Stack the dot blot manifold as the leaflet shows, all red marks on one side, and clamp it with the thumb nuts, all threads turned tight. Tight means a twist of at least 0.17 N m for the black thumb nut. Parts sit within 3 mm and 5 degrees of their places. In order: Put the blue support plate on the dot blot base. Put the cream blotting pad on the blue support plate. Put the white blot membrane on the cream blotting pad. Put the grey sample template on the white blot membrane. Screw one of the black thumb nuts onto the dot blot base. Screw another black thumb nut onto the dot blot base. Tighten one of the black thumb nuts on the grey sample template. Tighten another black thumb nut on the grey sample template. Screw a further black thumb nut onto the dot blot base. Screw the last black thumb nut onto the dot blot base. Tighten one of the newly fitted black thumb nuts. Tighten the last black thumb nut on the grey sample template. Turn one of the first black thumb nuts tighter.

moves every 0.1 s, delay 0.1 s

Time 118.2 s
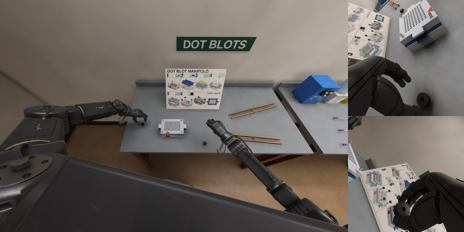C556 R553657340482568571443434549018t513523604i520553605m505553605r491536547l482535543e597612235 L441674356500600500406500467041t513488605i520434606m505434605r492467555l482467550e398581299

hold
L500508499
L500517499
L501522499
L501521499
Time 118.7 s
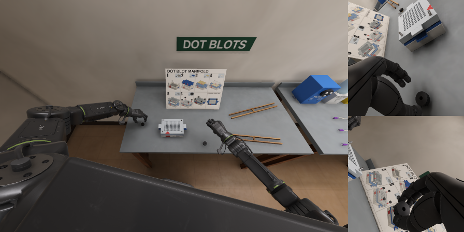C556 R553657340483568571443434549018t513523604i520553605m505553605r491536547l482535543e597612235 L441677356500600500406500467041t513488605i520434606m505434605r492467555l482467550e400585299

L501518499
L500515498t500496500i500503500m500503500
L500510499t500494500i500505500m500505500
Ri499493498 L500507499i500505500m500505500
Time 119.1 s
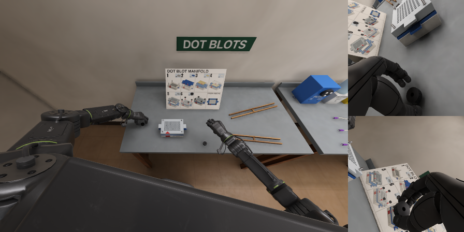C556 R553657340483568571443434549018t513523604i520553605m505553605r491536547l482535543e597612234 L441683356500600500406500467038t513486605i520435606m505435605r492467555l482467550e404589299

Lt500495500i500506500m500505500
Lt500495500i500506500m500505500
Lt500495500i500506500m500505500
Lt500495500i500506500m500505500
